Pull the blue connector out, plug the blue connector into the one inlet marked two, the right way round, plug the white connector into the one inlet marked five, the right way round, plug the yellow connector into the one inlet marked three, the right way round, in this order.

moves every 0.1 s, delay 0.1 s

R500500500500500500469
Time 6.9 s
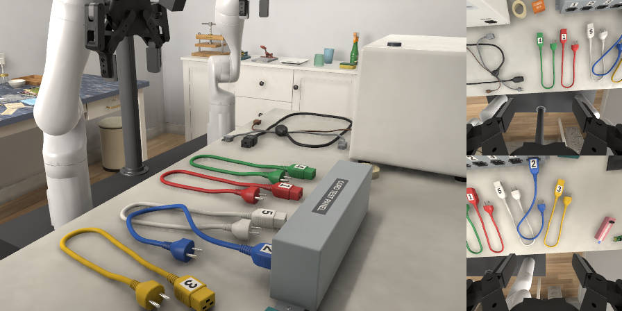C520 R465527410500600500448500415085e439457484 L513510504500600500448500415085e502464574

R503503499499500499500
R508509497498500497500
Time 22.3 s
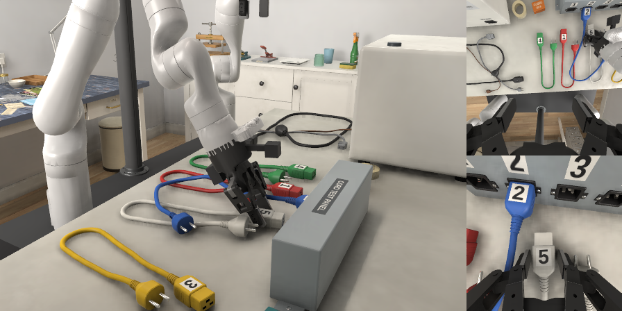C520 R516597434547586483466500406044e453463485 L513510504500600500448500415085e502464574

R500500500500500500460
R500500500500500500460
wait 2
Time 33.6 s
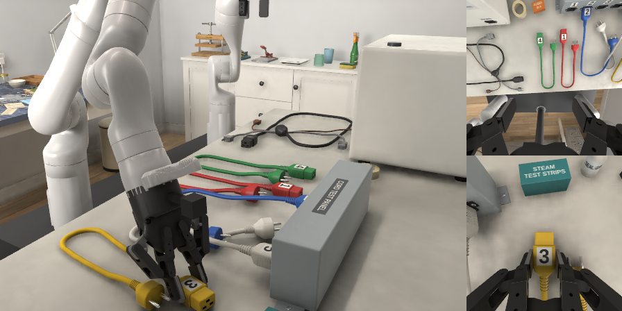C520 R486597379535587465430500429033e464471461 L513510504500600500448500415085e502464574

R502483503
R505471507e493491526
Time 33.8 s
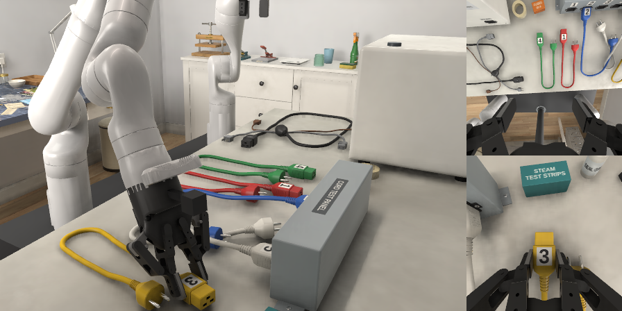C520 R486594379536587465430500429033e463470462 L513510504500600500448500415085e502464574

R508465513500499500500e491490534
R516468524500496500500e481486534
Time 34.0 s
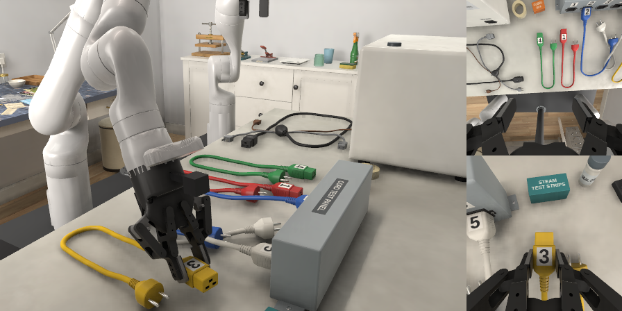C520 R488587382536586465430500429033e461468467 L514510504500600500448500415085e502464574

R525478534500494501500e480488532
R532489541500493501500e487493531
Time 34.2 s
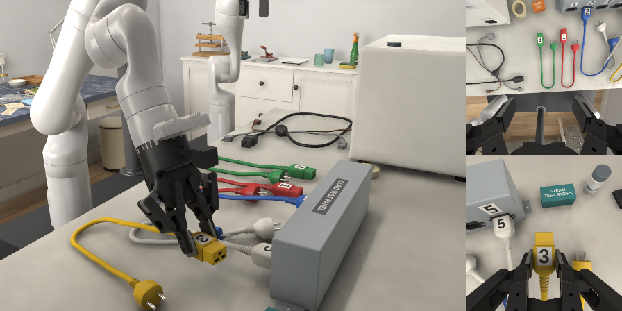C520 R492581388538586467433501426033e456464475 L513510504500600500448500415085e502464573

R533496544500492501500e492497528
R533500545500491500500e494498525
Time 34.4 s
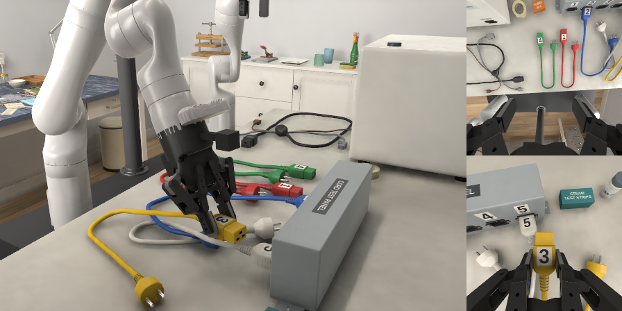C520 R499579397539587468437500422033e453463481 L513510504500600500448500415085e502464573

R533500545500491500500
R532501544500491500500
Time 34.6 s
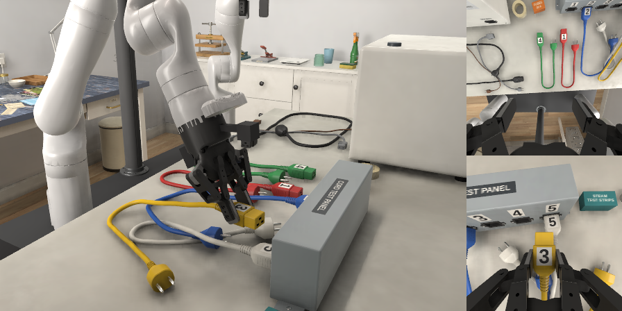C520 R506579407541586471442500418033e451462487 L513510504500600500448500415085e502464573

R532502544500491500500
R530509538501493500500
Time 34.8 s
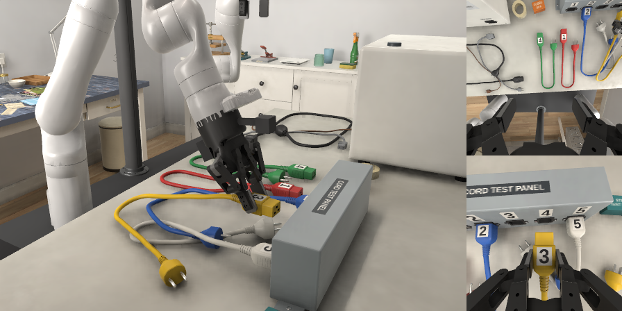C520 R513579417543586474448500414033e451462492 L513510504500600500448500415085e502464573

R526516529501495500500
R519521516500497500500
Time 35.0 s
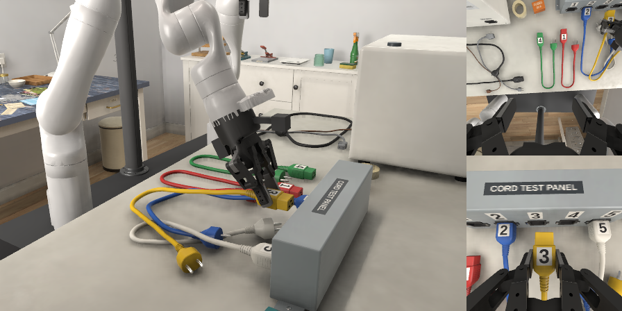C520 R520582424544587476452500412033e452463496 L513510504500600500448500415085e502464574

R512523505
R504517494
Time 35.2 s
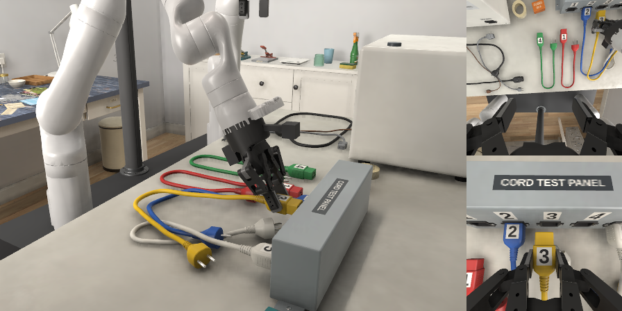C520 R523585427544587477454499411033e456465497 L513510504500600500448500415085e502464574

R499506487
R499499488
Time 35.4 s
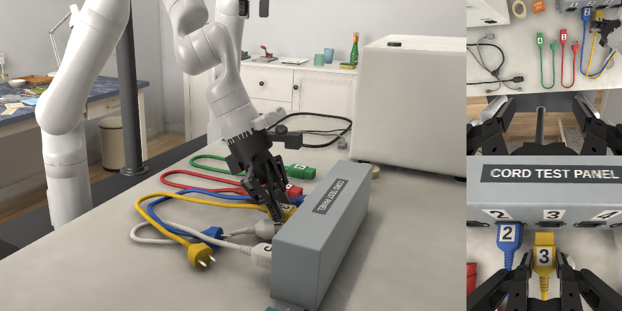C520 R524590426544587476454499411033e459467495 L513510504500600500448500415085e502464574

R501499494
R501500498
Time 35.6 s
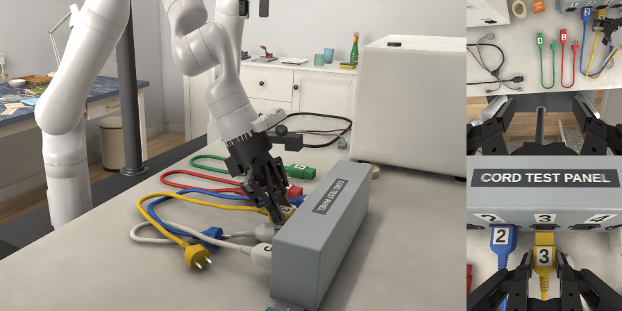C520 R524590423544587477454500411033e460467492 L513510504500600500448500415085e502464574

hold
hold
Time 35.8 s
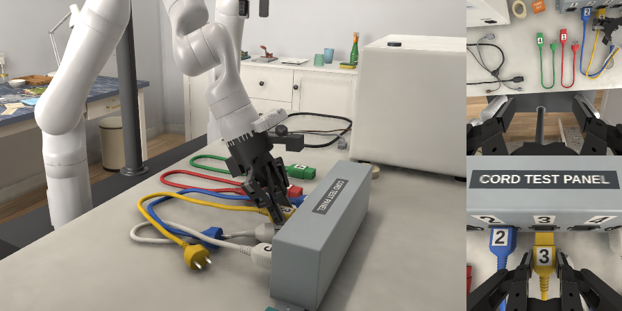C520 R524590423544587477454500411033e461467492 L513510504500600500448500415085e502464574

R501500499
R502500498
R504500497
